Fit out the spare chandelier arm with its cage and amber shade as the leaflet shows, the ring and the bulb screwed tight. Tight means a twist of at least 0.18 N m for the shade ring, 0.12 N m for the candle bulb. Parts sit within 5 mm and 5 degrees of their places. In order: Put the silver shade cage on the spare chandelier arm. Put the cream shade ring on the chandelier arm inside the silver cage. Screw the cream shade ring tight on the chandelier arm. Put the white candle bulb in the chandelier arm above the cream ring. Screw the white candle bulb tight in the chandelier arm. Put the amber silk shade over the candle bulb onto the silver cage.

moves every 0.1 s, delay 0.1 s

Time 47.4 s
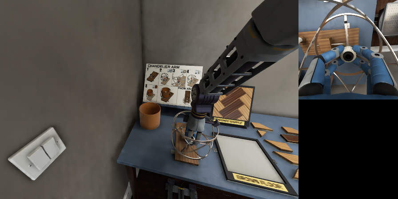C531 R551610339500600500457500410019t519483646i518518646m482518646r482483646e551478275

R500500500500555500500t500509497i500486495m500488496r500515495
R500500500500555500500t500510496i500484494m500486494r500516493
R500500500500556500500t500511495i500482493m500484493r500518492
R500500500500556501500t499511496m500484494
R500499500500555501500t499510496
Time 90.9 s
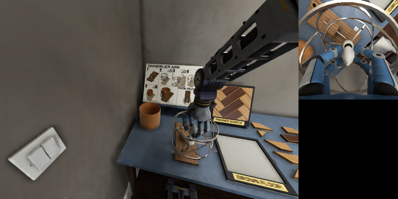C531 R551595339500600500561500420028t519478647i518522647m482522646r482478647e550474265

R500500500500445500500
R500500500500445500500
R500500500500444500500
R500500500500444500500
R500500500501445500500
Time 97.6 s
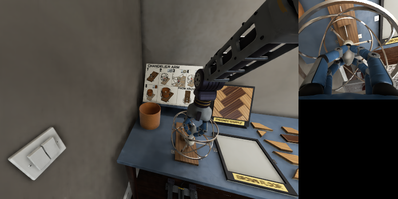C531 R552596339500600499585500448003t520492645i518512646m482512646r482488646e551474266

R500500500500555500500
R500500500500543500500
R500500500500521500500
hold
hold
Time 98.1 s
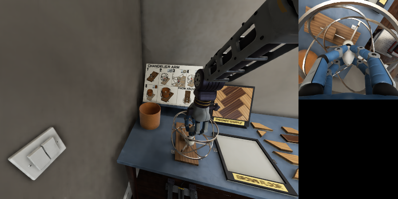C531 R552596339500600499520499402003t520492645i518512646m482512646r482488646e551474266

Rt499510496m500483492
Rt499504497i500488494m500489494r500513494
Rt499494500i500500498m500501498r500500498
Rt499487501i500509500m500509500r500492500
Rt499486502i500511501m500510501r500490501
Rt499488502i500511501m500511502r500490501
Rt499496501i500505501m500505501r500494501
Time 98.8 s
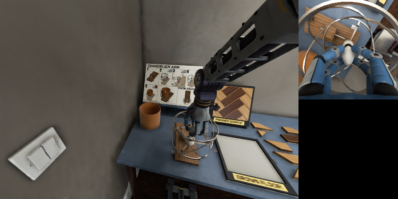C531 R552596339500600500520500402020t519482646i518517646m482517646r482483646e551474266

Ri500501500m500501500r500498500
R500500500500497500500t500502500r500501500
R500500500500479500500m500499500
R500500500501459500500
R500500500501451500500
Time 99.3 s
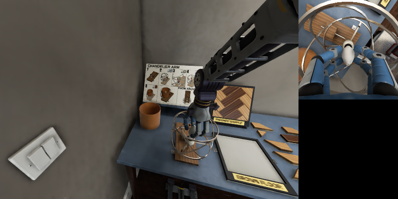C531 R552596339500600500541500409028t518478647i518522646m482522646r482478647e551474266

R500500499500449500500
R500500500500449499500
R500500500500449500500
R500500500500449500500
R500500500500449500500
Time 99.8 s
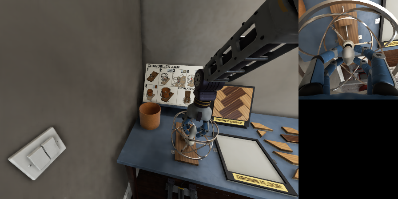C531 R551596339500600500596500472027t518479647i518522646m482522647r482479647e551474266

R500500500500449500500
R500500500501450500500
R500500500501450500500
R500500500500449500500
R500501500500449500500
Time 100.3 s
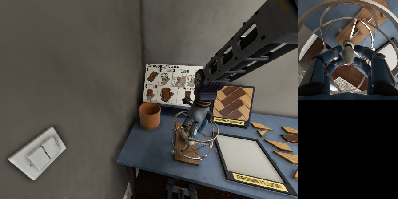C531 R551596339500600500571500570027t518479647i518522646m482522647r482479647e551474265

R500500500500453500500
R500500500500470499500
R500500500
hold
Rt500502500i500499500m500498500r500502500
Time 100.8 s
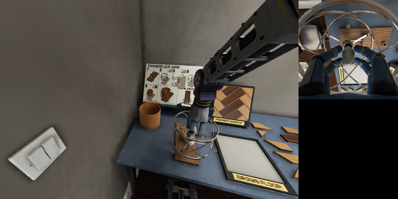C531 R551596339501600500524500597027t518479647i518522646m482522647r482479647e550474266

Rt500505500i500495500m500495500r500505500
Rt500505500
Rt500505500i500495500m500495500r500505500
Rt500505500i500495500m500495500r500505500
Rt500505500i500495500m500495500r500505500
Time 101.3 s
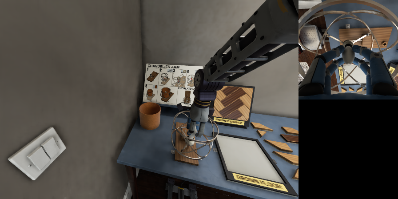C531 R552596339501600500524500597015t518485647i518517647m482516647r482484647e550474265

Rt500505500i500495500m500495500r500505500
Rt500500499i500499500m500500499r500505500
Rt500505497i500493497m500492497r500507497
Rt500510495i500486493m500485493r500514493
R500500500500503500500t500513495i500483492m500482492r500517491
R500500500500522501500t500509497i500487495m500487495r500512495
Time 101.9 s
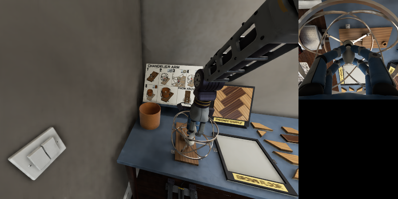C531 R552596339501600500524500597008t519489646i518513646m482513646r482489646e550474265

R500500500500542501500r500512495
R500500500500551500500i500486494m500486494r500513494
R500500500500552500500t499509496i500484493m500485493r500515493
R500500500500553500500t499510495i500483492m500483492r500517492
R500500500500553500500t499511495i500482492m500482492r500518492
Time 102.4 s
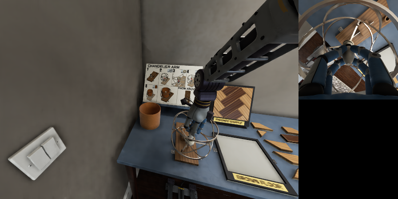C531 R552596339500600500587500549006t519490645i518513646m482512646r482489646e551474265

R500500500500553500500t499509496i500485493m500485493r500515493
R500500500500553501500t499507497i500487494m500487494r500513494
R500500500500553501500t499509496i500485493m500485493r500515493
R500500500500550500500t499510495i500483492m500483492r500517492
R500500501500532500500t499513494i500481491
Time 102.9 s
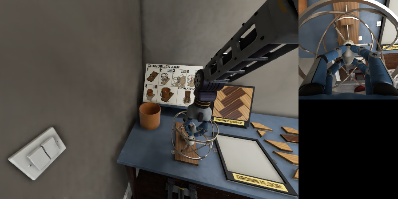C531 R551596339500600500593500463009t520488646i518514646m482510645r482491646e550474266

Rm500488495r500510494
R501499502m500488494r500508495
R501499502500502500500
hold
hold
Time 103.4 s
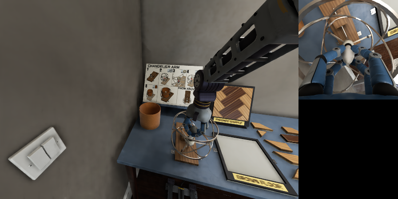C531 R551596338501600500579500439012t520486646i518514646m482507644r482495645e550474265

Rt499512496i500485494m500491496r500506497
Rt500504499i500495498m500497499r500502499
Rt500499500i500501500m500501500r500499500
hold
Rt499499499i500501500r500498499
Ri500501500m500501500r500498500
Rt499498500i500503500m500502500r500496500
Rt499493500i500507500m500509501r500488501
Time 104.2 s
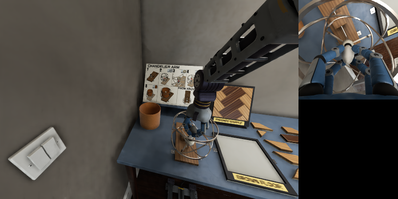C531 R551596338500600500578499438017t520484646i518517646m482509644r482494645e550474265

Rt499489500i500511500m500512501r500479501
Rt499491500i500508500m500512502r500477501
Rt499498500i500503500r500484501
Ri500499500m500505501r500497501
Ri500498500r500503501
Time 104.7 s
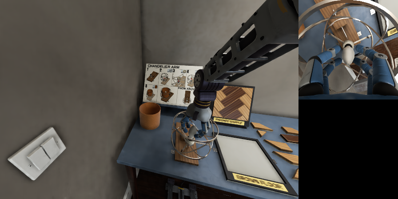C531 R551596339500600500578500438036t519474646i518526646m482522646r482471646e550474266

hold
R500498500t500497500i500503500m500504500r500499500
R500486500t500494500i500506500m500507500r500495500
R500471500t500498500i500502500m500503500r500498500
R499458501t500497500i500503500m500504500r500497500
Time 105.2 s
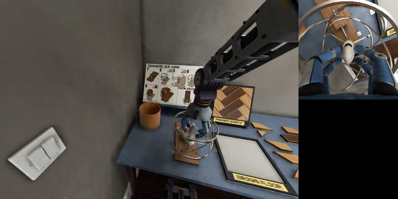C531 R551594339500600500578500438038t518473646i518527646m482526646r482473647e550474264

R496452505500498501500t500495500i500505500m500506500r500495500
R487457517502493501500t500491500i500509500m500509500r500491500
R479469529504487501500t500489500i500511500m500511500r500489500
R472484537507482501500t500489500i500512500m500512500r500488500
R470494541509480502500t500489500i500512500m500512500r500488500
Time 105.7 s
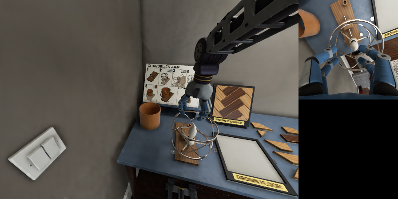C531 R545571348499600505586503449059t518462646i518537646m482537646r482463647e549472259

R468500543510480502500t500489500i500512500m500512500r500488500
R468501543510480502500t500490500i500511500m500510500r500490500
R468501543510480502500i500507500
R469501543511481502500
R469500543512482501500
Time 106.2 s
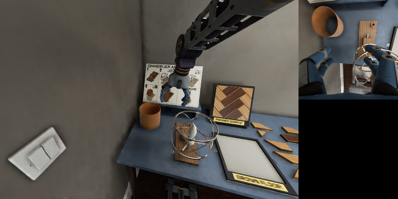C531 R529571369492598518598511483088t518448646i518552647m482552647r482449647e545476270

R468501543512482501500
R469505543511482501500
R470511541512483500500
R474523536512484500500
R478535531512485500500
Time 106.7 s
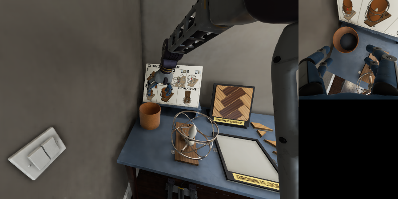C531 R512573393482593533597512519090t518447646i518553647m482553647r482448647e540483285

R484545524513486499500
R487548518513486499500
R491542513512488499500
R494534510510491499500
R497522506507495499500
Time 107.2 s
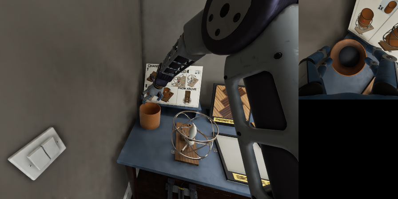C531 R502594406473584546589503546090t518447646i518553647m482553647r482448647e536492298

R499514504503498500500
R500505501
hold
R500500500
hold
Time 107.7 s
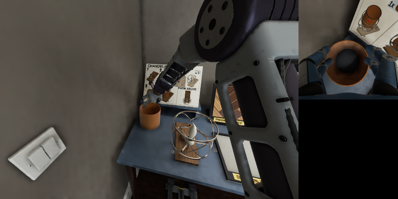C531 R501601408471582550586500550090t518447646i518553647m482553647r482448647e535495301

Ri500501500m500501500r500499500
Rt500492500i500508500m500508500r500491500
Rt500476496i500525496m500525496r500475496
Rt500461487i500540488m500540488r500460488
Rt500463483i500541482m500541482r500459482
Rt500475484
Rt500488491
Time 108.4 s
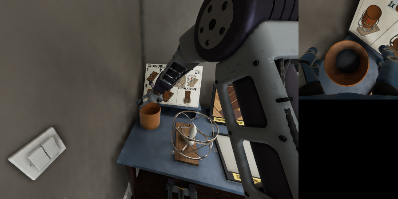C531 R501601408471582550586500550126t518411636i518589638m482589638r482411638e535495301

Ri500505496m500505496
hold
Rr500499499
hold
R499504499t500503502i500497502m500497502r500502502
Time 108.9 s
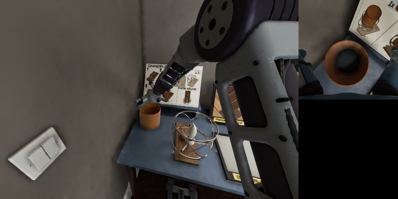C531 R501601408471582550586500550126t518399627i518602629m482601629r482398629e535495301

R497513498t500506505i500493504m500493504r500507504
R496520498t500509507i500490506m500490506r500511506
R497517499t500510508i500494503m500494503r500511507
R499511499500499500500t500506505i500495504m500495504r500504502
R500509500t500501501i500499501m500499500
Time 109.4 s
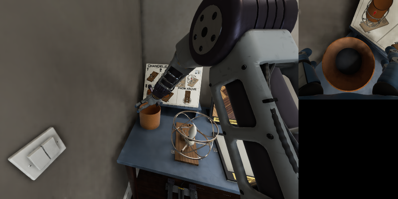C531 R500608407470582550586500551126t518410636i518593634m482592635r482409636e534498304

R500508500t500503501i500493504m500494504r500505503
R500506500t500501501i500499500m500498502r500502502
R500504500t501500500i500498501m500499500r500501500
R500503500t500502501i500494503m500496502r500504502
Rt500500501i500500501m500500499r500500499
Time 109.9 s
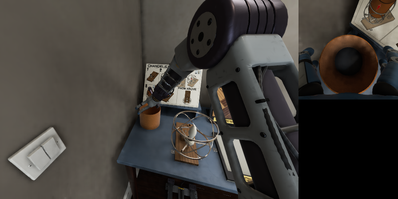C531 R500611407470582550586500551126t519411637i518589636m482589637r482411637e534499305

Rt500500501m500501500r500499500
Rt500500501i500501500m500501501r500500501
Rt500505503i500496503m500496504r500504504
Rt500508505i500493505m500492506r500509506
Ri500494504m500492505r500506504
Rt500505503i500494504m500495502
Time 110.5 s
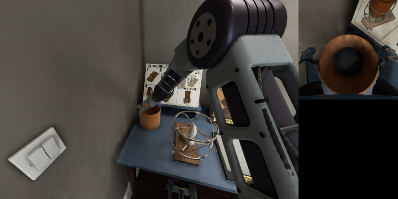C531 R500611407470582550586500551126t519415640i518586640m482586640r482415640e534499306

Rt500503502i500494503m500498501r500501500
Rt500503502
Rt500503502
Rt500500499i500495502m500493503r500507503
Rt500503501i500490504m500488506r500512506
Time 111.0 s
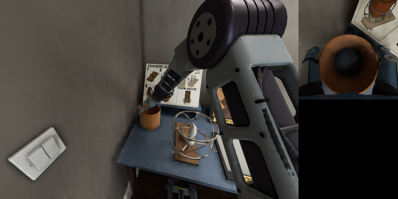C531 R500611407470582550586500551126t519421644i518578644m482585641r482415640e534499306

Rt500506502i500486505m500483507r500517507
Rt500506502
Ri500492502
Rt500502500
hold
Rt500492497i500512496m500498501r500503502
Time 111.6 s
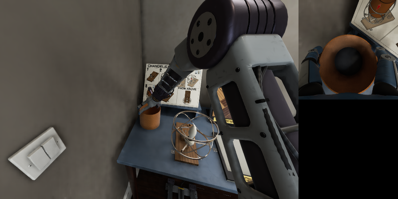C531 R500611407471582550586500551122t519429646i518566648m482582642r482418641e534499305

R500499500t500494499i500514496m500495503r500506504
R500496500i500514495m500493504r500507505
R500490500i500505498m500491505r500510506
R500482500i500499500m500490505r500511506
R500479500m500489506r500512506
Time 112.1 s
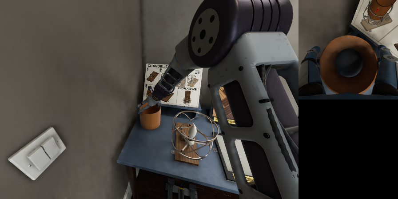C531 R500608407470582550586500551126t519422645i518580644m482583642r482417643e534498305

R500487500m500491504r500510504
Rm500500499r500500499
R500500501m500503498r500496498
Rm500505498r500494497
hold
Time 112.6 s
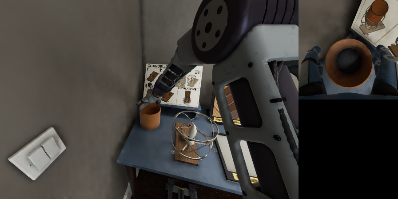C531 R500604407470582550586500551126t519423645i518578644m482576645r482424646e535496302

Rt500501500i500499501m500501500r500499500
Rt500497498i500502499m500503498r500497498
Rt500494496i500506496m500506496r500494496
Rt500490494i500509494m500510494r500491494
Rt500490493i500511493m500511493r500489493
Ri500508494m500508494r500492494
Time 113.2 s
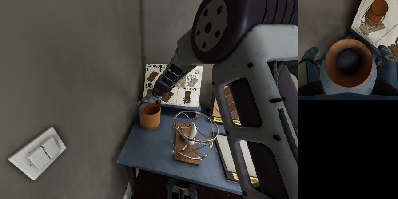C531 R500604407470582550586500551126t519416640i518584641m482584641r482417641e535496302

Rt500496497
hold
hold
R500504500
R500510500
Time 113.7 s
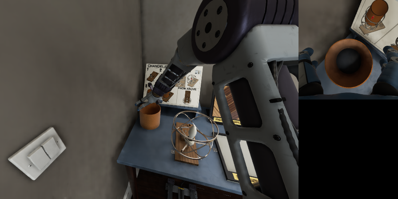C531 R500604407470582550586500551126t519410636i518590636m482590636r482410636e535496302

R500514501
R500514501
R500511500
R500508500
R500505500
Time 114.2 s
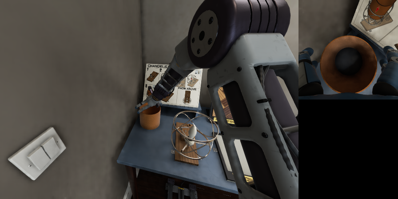C531 R500611407470582550586500551126t519410636i518590636m482590636r482410636e534499305

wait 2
Rt500502501r500499499
Rt500505504i500497503m500496503r500503503
Rt500508506i500493505m500493505r500506505
Rt500510507i500490507m500490507r500510507
Rt500510506i500488507m500488507r500512507
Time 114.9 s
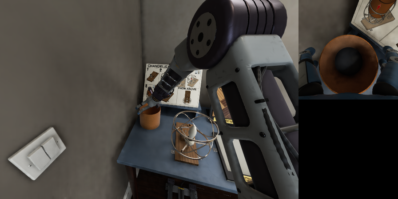C531 R500611407470582550586500551126t519414640i518588638m482587638r482412638e534499306

Rt500504502i500495503m500498501r500505503
Rt500502501i500496503m500501499r500499500
Rt500501500i500497502
Rt500501501
Rt500498499i500498501m500499501r500504502
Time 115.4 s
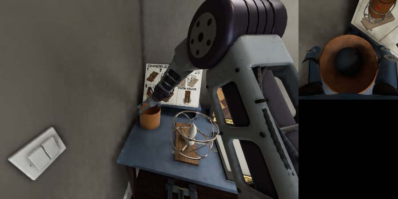C531 R500611407470582550586500551126t519423645i518577645m482585640r482415641e534499306

Rt500502500i500491503m500491504r500512505
Rt500510503i500481506m500482508r500521508
Rt500517505i500471506m500471509r500531509
Rt500514504i500476505m500472509
Rt500509502i500482503
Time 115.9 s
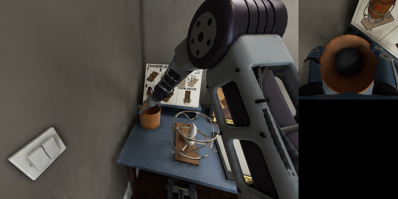C531 R500611407470581550586500551111t519434648i518561650m482581642r482419642e534499306

Rr500529509
Ri500486502m500475508r500528509
Rt500496499i500494501m500483506r500520507
Rt500492498i500501500m500489505r500514506
R500499500t500489497i500506498m500493503r500510504
R500494500t499489497i500509498m500496502r500507504
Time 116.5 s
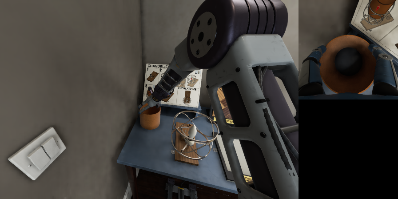C531 R500611407470581550586500551113t519432647i518561650m482582641r482419642e534499305

R500486500t499490497i500515496m500499501r500503502
R500479500t500496499i500512496m500491506r500507505
R500483500t500499500m500489507r500509505
R500493500m500486508r500510506
Rm500495503r500505502
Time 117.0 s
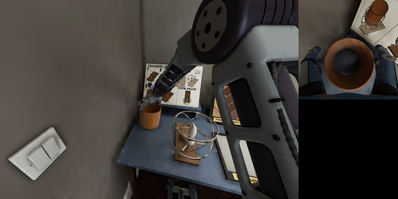C531 R500604407470582550586500551126t518424646i518575646m482575647r482425646e535496302

Rm500500499r500500499
Rm500503498
Rr500497499
R499500500497500498500t500496498i500503498m500505497r500495497
R499500499491499495500t500493496i500506496m500508495r500492496
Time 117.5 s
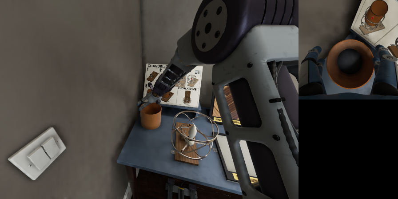C531 R500604407471583548586500551126t518424645i518576645m482575646r482424646e534496303

R501501499486500492500t500490494i500510494m500510494r500490494
R503502499484501490500t500489493i500511493m500512493r500489493
R502502499480500488500t500492494i500509494m500509494r500491494
R502502499477500487500
R503503499477500486500
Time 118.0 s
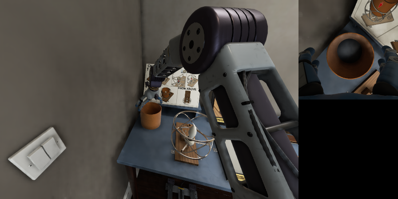C531 R501605406489598518586500551126t518411637i518589637m482589637r482411637e530506311

R503502498480500488500r500499499
R503503497489500494500
R503504497497500498500
R501507498
R499512499
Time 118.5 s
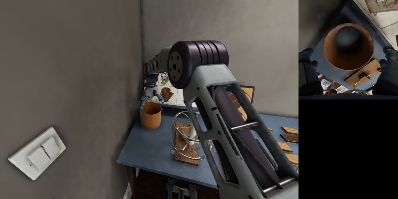C531 R503607404500600500586500551126t518410636i518590636m482590636r482410636e527515318

R500512500
R500511500
R500509500
R500505500t500502502i500498502m500497502r500503502
R500502500t500505504i500494504m500493504r500506504
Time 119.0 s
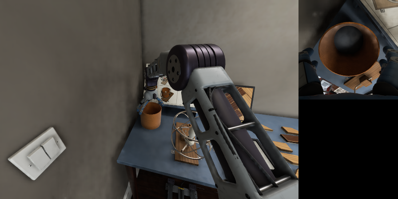C531 R503612404500600500586500551126t518410636i518590636m482590636r482410636e526516319

R500501500t500508507i500491507m500490507r500510507
Rt500510507i500489507m500489507r500511507
Rt500511507i500489507m500490507r500511507
Rt500505502i500492504m500494503r500506503
Rt500512504i500480507m500482506r500518506
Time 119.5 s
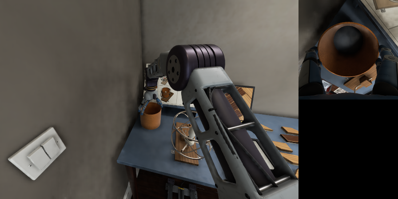C531 R503612404500600500586500551126t518420644i518581643m482580643r482421644e526517319

Rt500521505i500466508m500467507r500532507
Rt500525507i500461508m500463508r500537508
Rt500524506r500536507
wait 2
R500499500
R500497500
R500493500
R500490500
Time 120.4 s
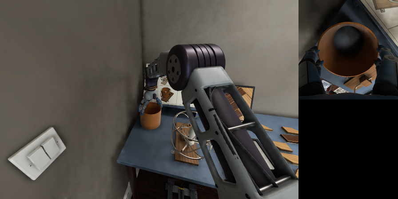C531 R503611404500600500586500551126t519422644i518578644m482578644r482423644e526516319

R500487500
R500487500
R500491500
hold
Rt499524507
